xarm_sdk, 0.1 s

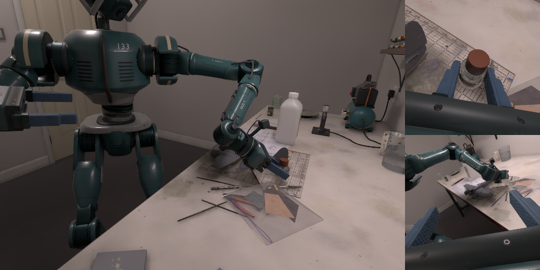R 448 -52 248, -26 96 -10, 96 24 -15, 110. L 469 495 34, 28 79 -54, 94 -33 -1, 38. Camera 979 82 370, -89 28 -35, 29 96 3
right.set_servo_cartesian([447.9, -52.1, 247.7, -124.7, -79.4, 49.1])
right.set_gripper_position(850)
left.set_servo_cartesian([469.3, 494.7, 34.3, -179.4, -57.3, 70.1])
left.set_gripper_position(294)

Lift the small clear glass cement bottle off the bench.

right.set_servo_cartesian([452.5, -54.2, 241.6, -146.7, -76.3, 66.6])
right.set_gripper_position(541)
left.set_servo_cartesian([470.4, 479.0, 61.6, -179.4, -57.3, 67.5])
left.set_gripper_position(0)
